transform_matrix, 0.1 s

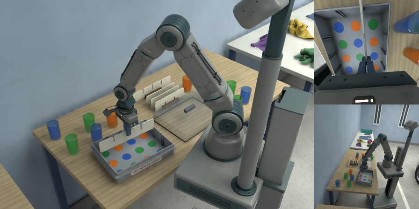R 469 84 107, 1 0 -100, 92 -40 0, 3. Base. Camera -216 977 1076, 41 -69 -59, -86 -51 -1
matrix: 0.397 0.918 0.005 0.469 0.918 -0.397 0.000 0.084 0.002 0.005 -1.000 0.107; gripper: 0.003
base: 0.000 0.000 0.000

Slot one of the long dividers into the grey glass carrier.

matrix: 0.397 0.918 0.005 0.469 0.918 -0.397 0.000 0.084 0.003 0.005 -1.000 0.085; gripper: 0.000
